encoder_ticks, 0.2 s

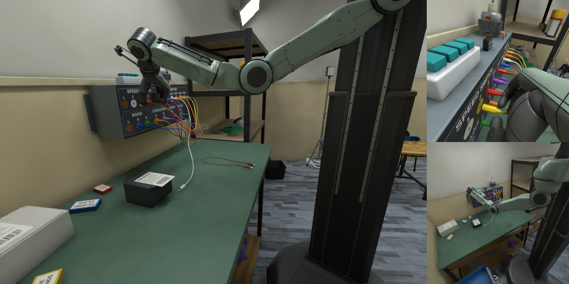R joints 45 54 60 -47 -102 108, 477 -642 1106, 13 -44 -89, -94 -34 3, 7, tips 23 38 129, 24 76 130, 8 52 89, -13 48 80. Torso joints 687. Base. Camera 868 90 1173, -69 -67 -28, -69 73 -3
2565,2662,2731,1509,884,3278,7,23,38,129,24,76,130,8,52,89,-13,48,80,687,0,0,2048

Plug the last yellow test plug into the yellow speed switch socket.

2579,2666,2747,1554,873,3267,9,23,37,129,23,79,132,8,52,90,-13,48,79,687,0,0,2048
